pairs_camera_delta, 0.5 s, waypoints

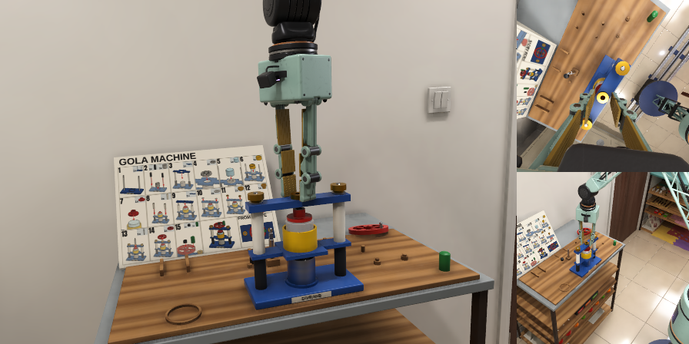R 77 27 750, 5 98 18, 60 11 -80, 42. Base. Camera 1270, -6 -98 -18

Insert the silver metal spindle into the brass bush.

position x=-14 y=-35 z=+19 rotation rx=+0.3 ry=+2.8 rz=+0.5 grip=-14 | base forward=+0 left=+0 turn_left=+0.0
